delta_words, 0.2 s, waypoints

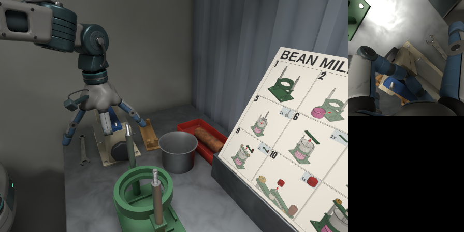R -203 327 503, 0 100 0, -41 0 91, 6, tips 0 -13 126, 109 0 150, 0 12 126, -109 0 150. Base. Camera 431, -1 48 88, 100 2 0

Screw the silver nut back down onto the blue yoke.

R up 10 close 2t500501500i496500503m500499499r505500503 B500500500
